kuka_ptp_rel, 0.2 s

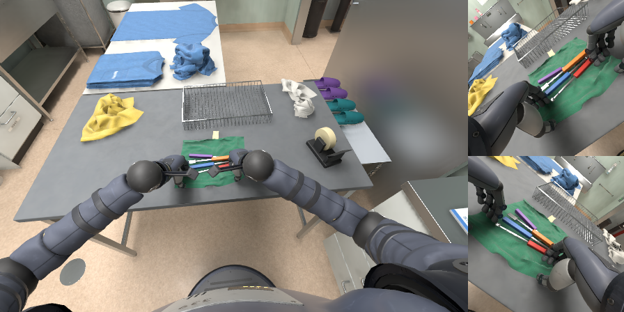R joints 25 24 -52 116 10 -83 52, 466 -45 858, -1 8 -100, 99 12 0, 27, tips 15 26 124, 21 68 126, 4 68 125, -13 68 121, -28 70 109. L joints 23 39 -48 121 18 -75 53, 463 125 858, -1 -9 -100, -99 12 0, 36, tips 15 -21 124, 21 -72 125, 4 -72 125, -13 -73 121, -27 -75 109. Torso joints 736. Base. Head -6 54. Camera 122 -7 1438, 58 -6 -81, -10 -99 0

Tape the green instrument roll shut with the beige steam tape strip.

R: PTP_REL {A1 -0.11, A2 0.06, A3 -0.07, A4 -0.30, A5 0.01, A6 0.52, A7 -0.20}
R: GRIP(27.3)
L: PTP_REL {A1 -0.04, A2 -0.10, A3 -0.21, A4 -0.26, A5 -0.22, A6 0.18, A7 -0.25}
